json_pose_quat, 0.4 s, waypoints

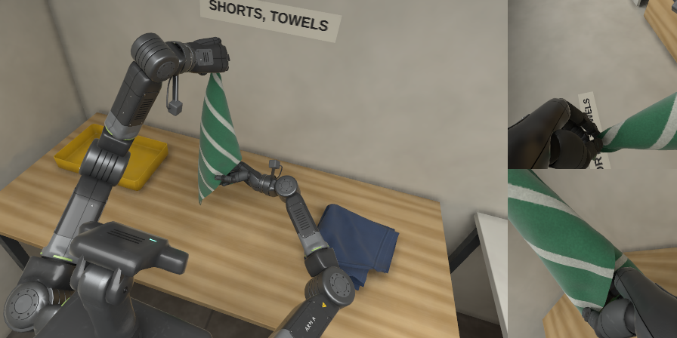R 557 63 278, -53 82 -22, 84 54 0, 0, tips 19 47 122, 21 58 126, 5 54 124, -13 52 122, -27 54 109. L 612 102 621, 80 35 -48, -45 88 -12, 0, tips 20 -47 122, 21 -60 127, 4 -49 122, -13 -50 122, -28 -51 109. Base. Camera -97 -243 1010, 70 21 -69, 35 -93 8
{"right": {"position": [0.557, 0.063, 0.278], "rotation": [0.548, -0.374, -0.686, -0.298], "gripper": 0.000, "thumb": [0.019, 0.047, 0.122], "index": [0.021, 0.058, 0.126], "middle": [0.005, 0.054, 0.124], "ring": [-0.013, 0.052, 0.122], "little": [-0.027, 0.054, 0.109]}, "left": {"position": [0.612, 0.102, 0.621], "rotation": [0.505, -0.232, 0.829, 0.068], "gripper": 0.000, "thumb": [0.020, -0.047, 0.122], "index": [0.021, -0.060, 0.127], "middle": [0.004, -0.049, 0.122], "ring": [-0.013, -0.050, 0.122], "little": [-0.028, -0.051, 0.109]}, "base": [0.000, 0.000, 0.000]}

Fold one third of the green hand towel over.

{"right": {"position": [0.557, 0.063, 0.277], "thumb": [0.020, 0.076, 0.103], "index": [0.020, 0.036, 0.115], "middle": [0.004, 0.047, 0.120], "little": [-0.027, 0.053, 0.109]}, "left": {"position": [0.611, 0.102, 0.621], "thumb": [0.021, -0.077, 0.103], "index": [0.019, -0.033, 0.114], "middle": [0.005, -0.046, 0.120], "little": [-0.027, -0.051, 0.109]}}
